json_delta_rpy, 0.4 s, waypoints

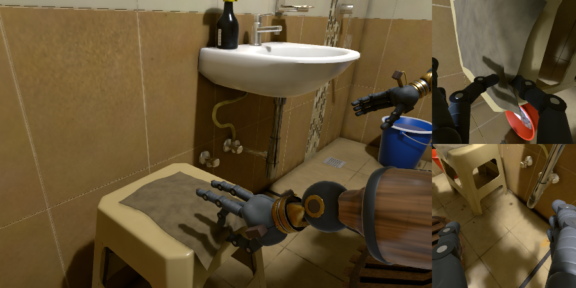R 324 -262 593, 57 61 -55, 76 -64 7, 126, tips 0 -75 145, 23 74 147, 0 74 147, -23 74 147. L 397 369 477, 78 4 -62, -62 -3 -79, 17, tips 0 20 145, 23 -92 137, 0 -15 146, -23 -93 137. Camera 102 745 881, 61 -68 -41, -74 -67 3

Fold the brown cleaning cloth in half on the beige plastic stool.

{"right": {"position": {"x": 0.1, "y": 0.0, "z": 0.0}}, "left": {"position": {"x": -0.1, "y": 0.0, "z": -0.1}, "grip": 0.60, "thumb": {"thumb_x": 0.0, "thumb_y": 27.5, "thumb_z": -0.3}, "index": {"index_x": 0.0, "index_y": -10.7, "index_z": -7.9}, "middle": {"middle_x": 0.0, "middle_y": -31.8, "middle_z": 0.0}, "ring": {"ring_x": 0.0, "ring_y": -10.9, "ring_z": -8.9}}}
